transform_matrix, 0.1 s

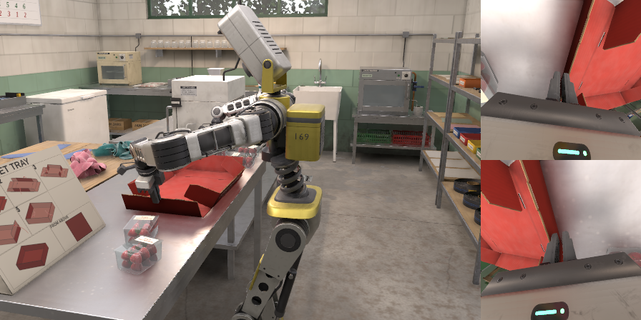R 398 -412 68, 1 40 -91, -1 -91 -40, 9. L 399 180 75, 0 -40 -91, 0 -91 40, 6. Base. Camera -241 1460 586, 25 -93 -26, -97 -26 0
right matrix: 1.000 -0.010 0.013 0.398 -0.014 -0.915 0.404 -0.412 0.007 -0.404 -0.915 0.068; gripper: 0.009
left matrix: 1.000 -0.001 0.005 0.399 0.001 -0.915 -0.404 0.180 0.005 0.404 -0.915 0.075; gripper: 0.006
base: 0.000 0.000 0.000

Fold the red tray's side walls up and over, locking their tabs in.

right matrix: 1.000 -0.009 0.000 0.398 -0.008 -0.910 0.414 -0.408 -0.003 -0.414 -0.910 0.062
left matrix: 1.000 0.000 -0.004 0.397 -0.001 -0.914 -0.405 0.174 -0.004 0.405 -0.914 0.064; gripper: 0.009
